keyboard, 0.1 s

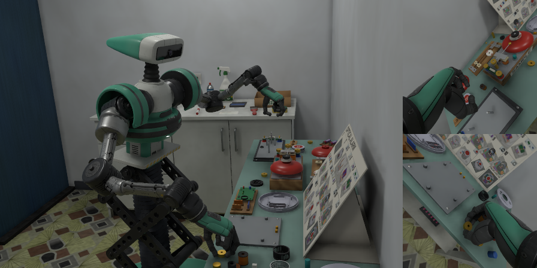R 11 632 1009, 0 100 0, 100 0 4, 17, tips 15 31 124, 24 64 125, 6 63 125, -9 40 58, -21 41 52. L 294 456 1785, 0 100 0, -83 0 55, 12, tips 18 -28 106, 18 -66 108, 6 -43 74, -10 -40 66, -22 -39 59. Base. Camera 648, -2 28 96, 100 7 0

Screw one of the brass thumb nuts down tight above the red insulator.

R> d1 r14 w2 x15 ring -1 1 -1 little 0 1 -2
